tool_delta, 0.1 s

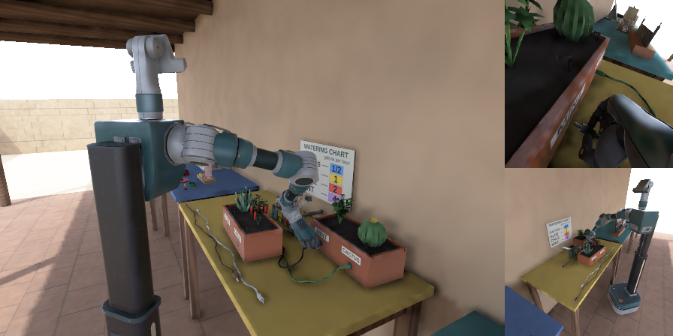R 256 598 1058, 31 94 15, 38 2 -92, 2, tips 18 34 107, 18 58 107, 6 45 63, -10 43 55, -22 42 51. Base. Camera 626, 0 23 97, 100 1 0

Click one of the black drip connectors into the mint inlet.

R502498501500500500498t502507497i501493496m500500500r500500500l500500500 B500500500
